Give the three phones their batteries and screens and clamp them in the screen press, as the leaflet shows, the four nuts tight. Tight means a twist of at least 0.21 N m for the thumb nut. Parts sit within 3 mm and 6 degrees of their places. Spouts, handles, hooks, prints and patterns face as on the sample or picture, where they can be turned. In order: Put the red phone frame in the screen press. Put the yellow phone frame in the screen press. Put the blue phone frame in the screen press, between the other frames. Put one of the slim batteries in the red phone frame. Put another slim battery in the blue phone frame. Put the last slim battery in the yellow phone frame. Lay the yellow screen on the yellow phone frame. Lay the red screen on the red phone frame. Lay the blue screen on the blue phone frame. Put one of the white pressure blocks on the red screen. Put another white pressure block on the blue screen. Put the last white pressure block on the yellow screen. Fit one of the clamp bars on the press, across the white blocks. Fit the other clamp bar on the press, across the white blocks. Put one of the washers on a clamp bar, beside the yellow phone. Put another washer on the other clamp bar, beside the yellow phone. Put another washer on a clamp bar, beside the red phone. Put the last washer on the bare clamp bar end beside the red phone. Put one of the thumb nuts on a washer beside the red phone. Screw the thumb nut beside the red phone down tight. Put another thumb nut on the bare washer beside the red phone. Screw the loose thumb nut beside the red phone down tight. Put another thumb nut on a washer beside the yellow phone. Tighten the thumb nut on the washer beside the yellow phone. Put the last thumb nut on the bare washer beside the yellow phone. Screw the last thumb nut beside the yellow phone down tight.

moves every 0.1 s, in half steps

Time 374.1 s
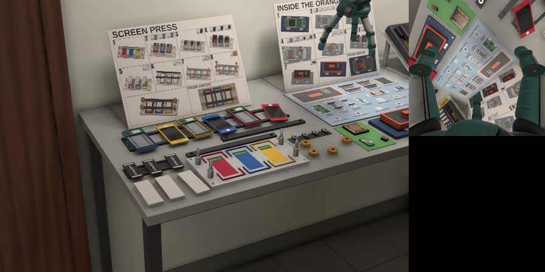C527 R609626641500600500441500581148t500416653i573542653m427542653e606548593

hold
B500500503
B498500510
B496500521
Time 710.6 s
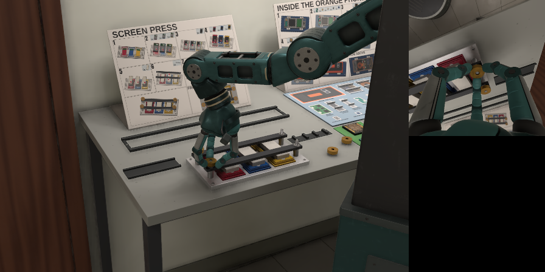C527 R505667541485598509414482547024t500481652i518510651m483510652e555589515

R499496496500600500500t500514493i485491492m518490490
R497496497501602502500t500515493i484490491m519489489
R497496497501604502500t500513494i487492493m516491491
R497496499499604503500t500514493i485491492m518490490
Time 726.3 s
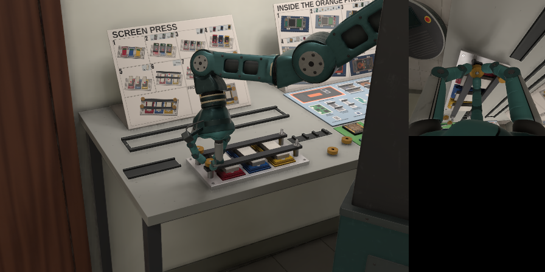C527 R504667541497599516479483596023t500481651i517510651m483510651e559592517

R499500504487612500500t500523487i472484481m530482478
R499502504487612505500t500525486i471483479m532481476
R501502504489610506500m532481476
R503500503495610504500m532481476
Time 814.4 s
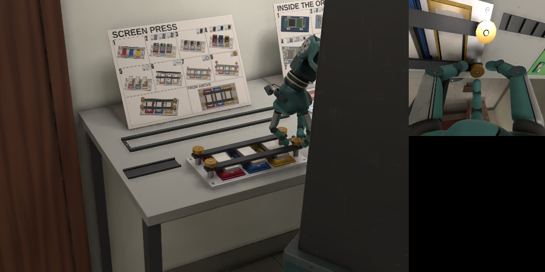C527 R562666569518598504597482518041t500472652i524514652m475514652e580598505

R502500499499390498500
R501500497498390501500
R501500497498394501500
R502498499500396500500
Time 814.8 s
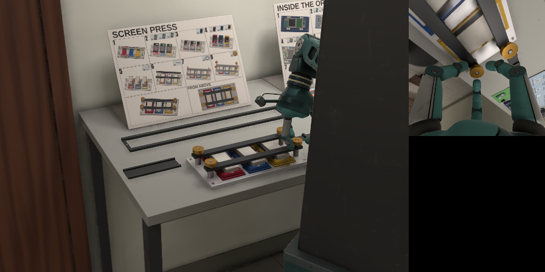C527 R562666569510598515555482582041t500472652i525514652m475514652e578593511

R502498499499396498500
R503500501499398498500
R500500500500398500500
R501500502500400500500
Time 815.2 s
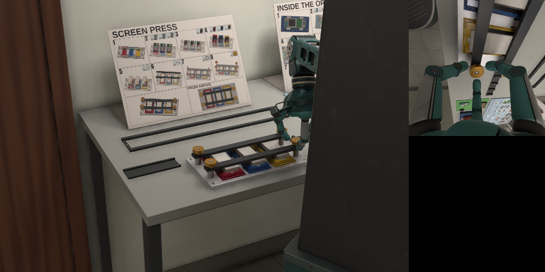C527 R562666569497598518485482597041t500472652i525514652m475514652e575590513

R502500499500400500500
R500498500500398500500
R501500502499396498500
R501500502499396498500
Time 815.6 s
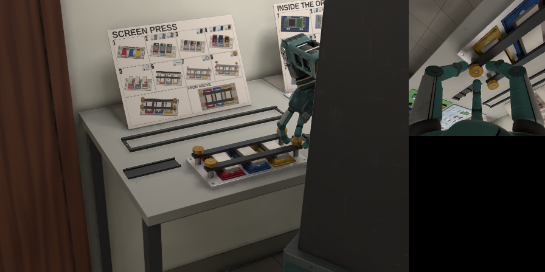C527 R562666569486598511423482561041t500472652i525514652m475514652e573591511

R500500500500394500500
R500500500500392500500
R501500502500390500500
R499500503500390500500
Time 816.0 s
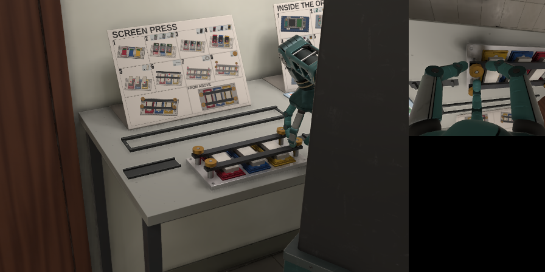C527 R562666569482598498402482489041t500472652i525514652m475514652e574597506

R498500501500390500500
R500500500502392499500
R500500500502396499500
R498500501500400500500
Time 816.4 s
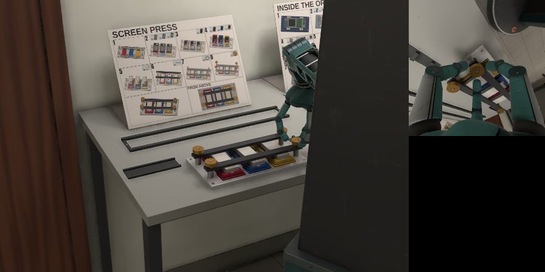C527 R562666569489598486439482423041t500472652i525514652m475514652e576601500

R498500501500404500500
R500500500500410500500
R500500500500424500500
R500500500500444500500
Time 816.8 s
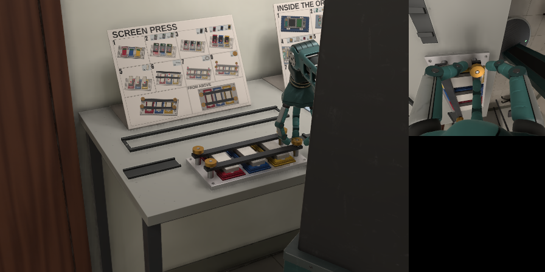C527 R562666569499598482491482402041t500472652i525514652m475514652e578603498

R500500500500470500500
hold
hold
hold
Rt500504500i497498500m503498500
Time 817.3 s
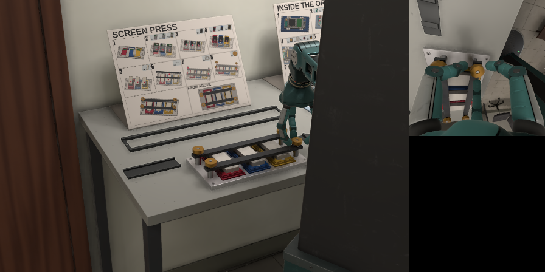C527 R562666569502598482510482402041t500472652i525514652m475514652e578603498

R501500497500502500500
R501500497500504500500m503498500
R500502500500508500500t500504500i497498500m503498500
R500500500500522500500t500504500i497498500m503498500
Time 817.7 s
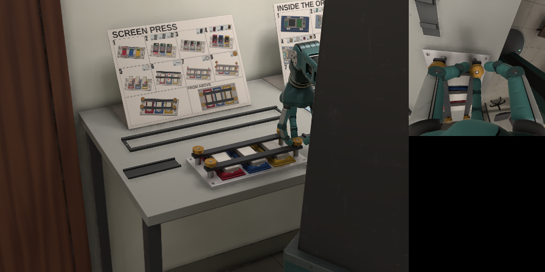C527 R562666569502598482508482402034t500475652i522513652m478513652e578603498

R500500500500542500500i497498500m503498500
R502500499500566500500t500500501i497498500m504498500
R504500498500584500500t500504498i495497498m504497498
R504500498500594500500t500510495i488493494m511494494
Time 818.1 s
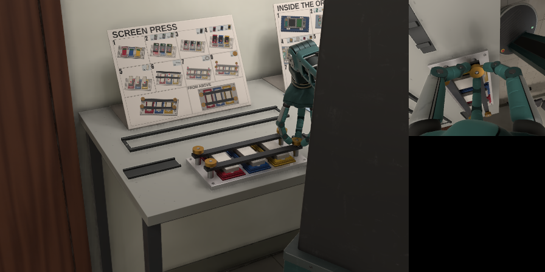C527 R562666569494598483465482408027t500477653i519511652m482511652e577603499

R502498499502598499500t500516492i482490489m517490489
R500498500500604500500i483490490m518490490
R500498500500608500500i484491491
R500496500500608500500i485491492m516490491
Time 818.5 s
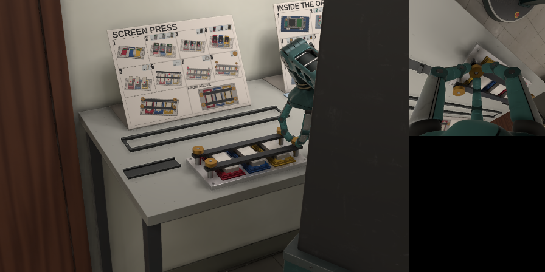C527 R562667569485598490416482448023t500479651i517510651m483510651e574599503

R499496498500610500500
R499498498500610500500
R499498498500608500500
R499496498500606500500
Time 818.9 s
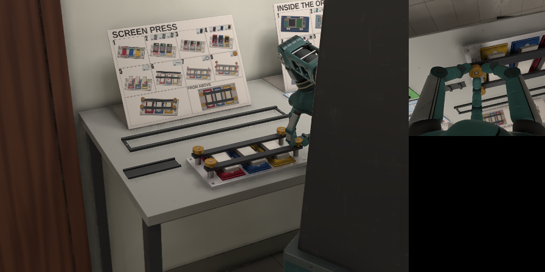C527 R562667569483598506407482532023t500479651i517510651m483510651e573594508

R499496498501604502500
R499496498501604502500t500510496i491495496m510493495
R499496498500602500500t500511495i489493494m512492493
R499498498500600500500t500513494i487492493m514491492
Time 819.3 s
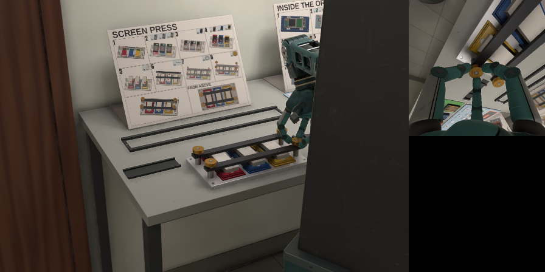C527 R562667569491598516447482583024t500479652i517510651m483510651e574590512

R497498499501600502500t500515493i485491491m516489490
R497496499501602502500t500512495i488493494m513491493
R497496499501602502500t500510496i490494495m511492494
R497498499501602502500i491495496m510492495
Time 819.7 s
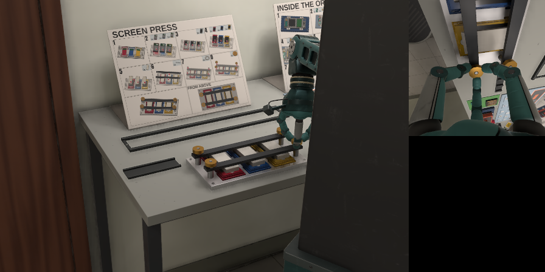C527 R562667569505598518525482595024t500479652i517510651m483510651e577591512

R497498499501604502500i490494495m511492494
R497496499500608500500i491494495m510492494
R498498501500608500500i489494494m511491493
R498498501501608502500t500512494i487492493m513490492
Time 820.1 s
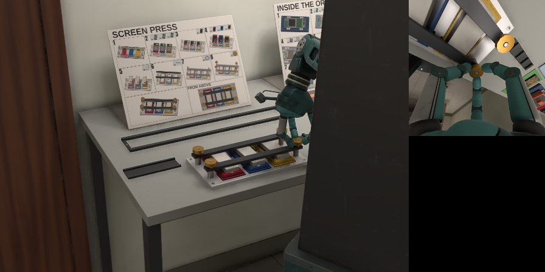C527 R562667569516598509584481551024t500479652i517510651m483510651e579595508

R498496501501610502500t500514494i486491492m515489491
R498496501501610502500t500515493i485491491m516488490
R498496501502608499500m515488490
R498496501502604499500m515488490
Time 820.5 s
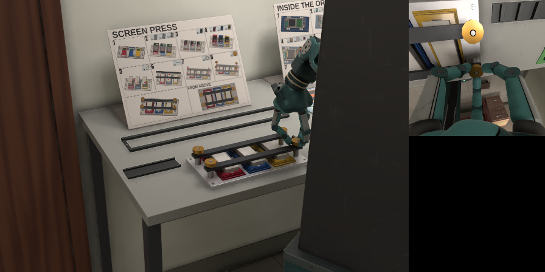C527 R562667569517598495595482476023t500479652i517510651m483510651e580600503

R499496503502602499500m515488491
R499496503502598499500m515488491
R499496503502592499500m515488491
R499496503502576499500m515488491
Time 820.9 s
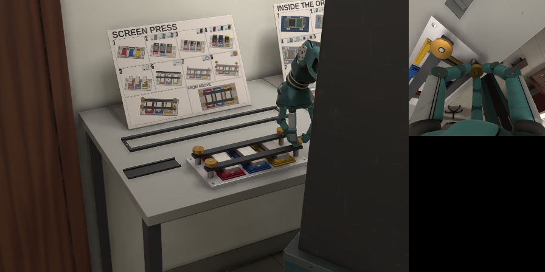C527 R562667569510598485557482420023t500479652i517510651m483510651e580603499

R499496503502554499500m514488491
R499496503501530497500m514488491
Rm514488491
Rm514488491
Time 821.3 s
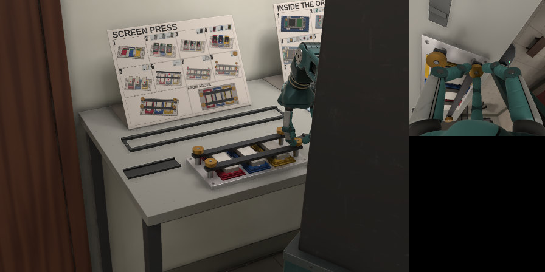C527 R562667569506598483534482408023t500479652i517510651m483510651e579604498

Rm514488491
Rt500511495i488493494m511491494
R496496502502496499500t500504498i496498498m504497498
R498496501502492499500t500499500i501500500m499500500
R498498501504478500500t500499500m499501500
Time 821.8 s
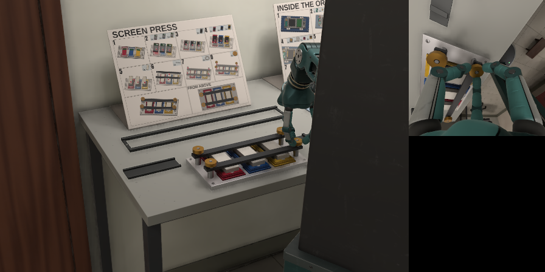C527 R562667569506599484536483408026t500479652i518511652m482510651e579604497

R498498501505462502500t500498500i501500500m498501500
R502500499508444503500t500497500i501500499m498501500
R502502499507430505500t500495500i503502499m496502500
R501504497506420508500i504502500m495503501
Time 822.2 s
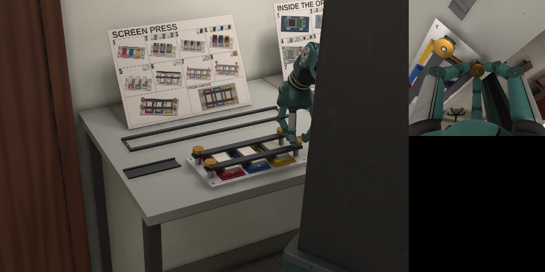C527 R562666569508599492568488427031t500475652i520512651m480511651e581605496

R502504499505418506500t500496501
R502502499503412505500m497502501
R502500499501408502500i502501501
R500498500499406498500
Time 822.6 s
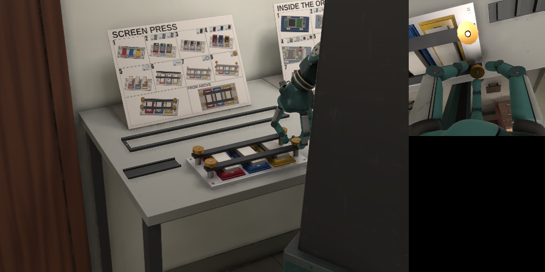C527 R562667569507600499598493482039t500472653i524514652m476514652e583602501

R500500500500406496500
R498498501501404493500
R499498498504402489500
R498498496505402488500
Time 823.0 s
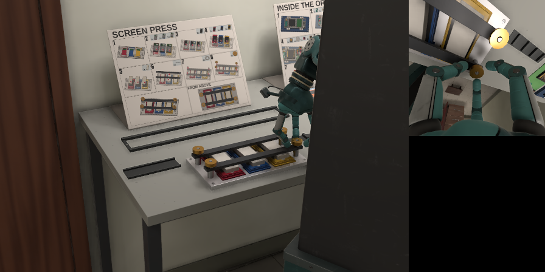C527 R562667569511599507586487549040t500472653i525514652m476514652e581595509

R500498496506402490500
R501498497504404496500t500499500
R502498499502410499500
R503498501500424500500
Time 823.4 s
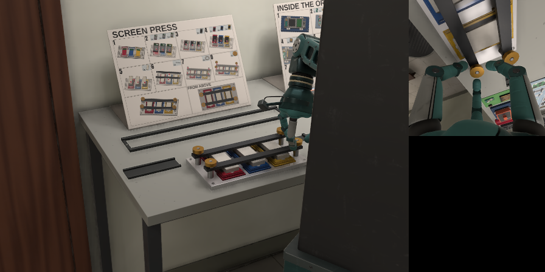C527 R562666569506598517535482592041t500471652i525514652m476514652e577591512

R502500499500440500500
R500500500500466500500
hold
hold
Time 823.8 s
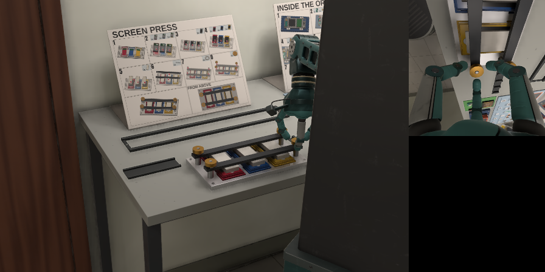C527 R562666569501598518508482598041t500471652i525514652m476514652e576590513

hold
hold
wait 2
R498500501
hold
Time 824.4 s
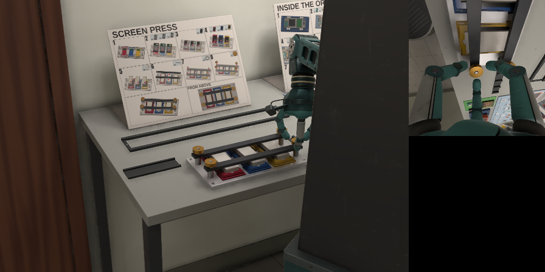C527 R562666569501598518508482598041t500471652i525514652m476514652e576590513

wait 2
Rt500506500i495497500m505497500
R502500499t500511500i490494500m509495500
Rt500504499i495497498m505497498
Rt500513495i483490492m517490492
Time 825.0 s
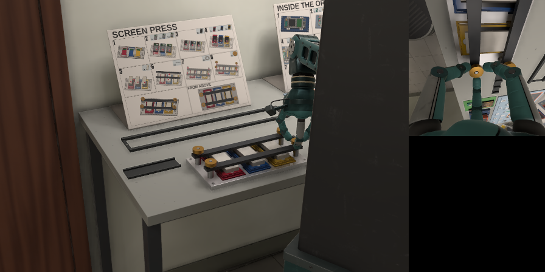C527 R562666569501598518508482598027t500478653i518511652m481511653e576590513

Rt500521488i475486483m526485482
Rt500527485i470482478m532481477
Rt500520489i477487485m525485484
Rt500516492i486492492m517490491
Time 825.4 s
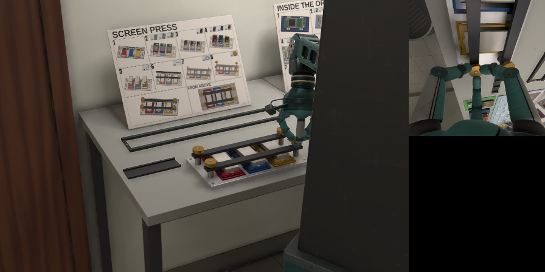C527 R562666569501598518509482598019t500480651i513508649m485509650e576590513

R500504500499512498500t500517491i485491491m518489490
R500504500499532498500t500518491i485491491m518489490
R500504500498560501500t500520490i483490489m520488488
R501504502499586503500i482489489m521487488
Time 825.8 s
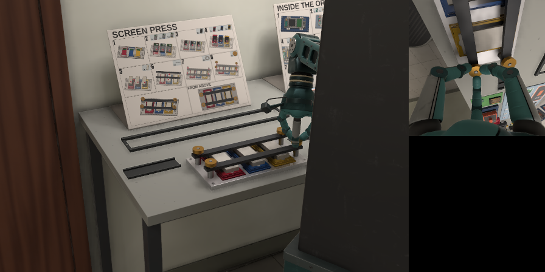C527 R562666569506598518530481594019t500479651i513507649m485509650e577591513

R501506502496602504500t500521489i481488488m522486487
R501506502493608508500t500522488i481488487m522485486
R501508502493610512500t500523488i480487486m524484484
R503510501494612514500t500524487i479486485m525484483
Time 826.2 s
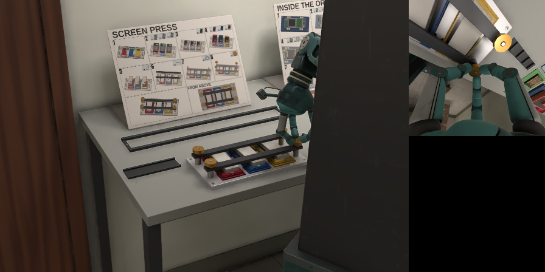C527 R562666569512599507587486548018t500480651i512507649m485509650e580594510

R502510499495612513500i476486482m528484481
R501512497498610510500
R498514496500608504500i475486480m530483478
R496514497501606502500t500521488i474485479m531482477
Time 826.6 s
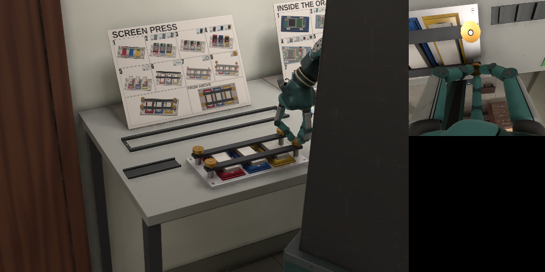C527 R563665569507600499598493483015t500484649i512507650m485509651e583602501

R496516502500604500500
R499516503500600500500
R498516501500584500500
R496516502502562499500
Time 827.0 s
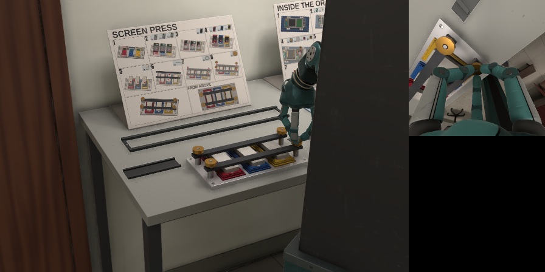C527 R562665569504600494560493420015t500486649i515508651m486508651e582607494

R499516503500546500500
R499516503500534500500
R499516503500524500500
R498516501500518500500
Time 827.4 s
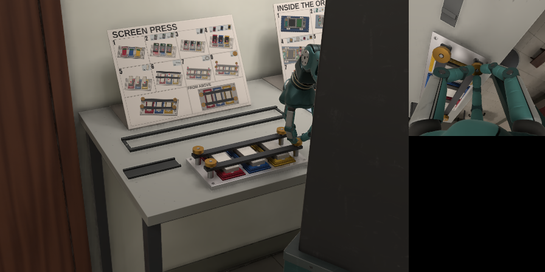C527 R562665569503600494540494409015t500486649i514508651m485508651e581607492

R498516501
R498516501499508498500
hold
hold
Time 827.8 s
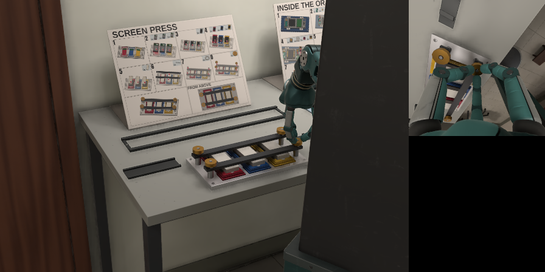C527 R562665569503600494537493407015t500486649i514508651m486508651e581607492

Rt500519489m529483478
Rt500512494i479488486m521488486
Rt500497501i496498497m504498497
Rt500487503i509505501m491505501
R499516503498504501500t500484504i511507502m489507502
Rt500482505i513508503m487508503
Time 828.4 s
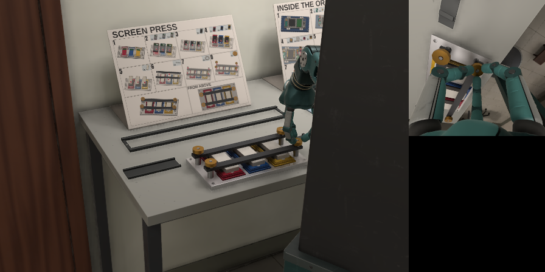C527 R562665569503600494536494407019t500485647i516509650m483510650e581607492

R500512500t500479507i508505502m493504502
Rt500494501i502501500m498501500
Rt500502500
Rt500505499
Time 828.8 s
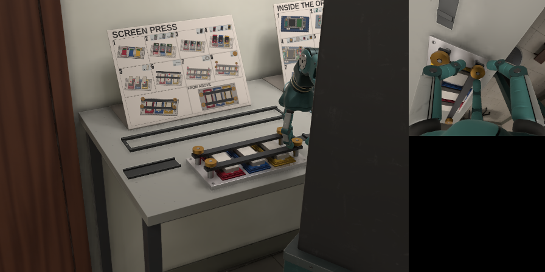C527 R562667569503600493535493407045t500467653i526515652m474515652e581608492

hold
hold
hold
hold
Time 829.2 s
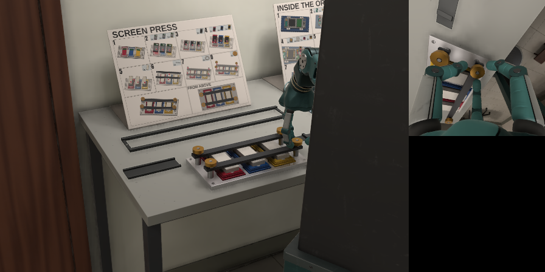C527 R562667569503600493535493407042t500471652i526515652m475515652e581608492

hold
hold
hold
R500488500
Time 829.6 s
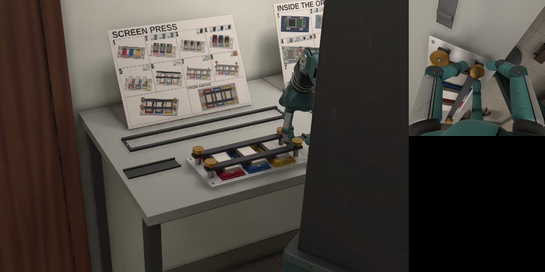C527 R562667569503600493535493407042t500471652i526515652m475515652e581608492

R500472504
R497452513503496501500
R492440524503492501500
R487436542504488503500
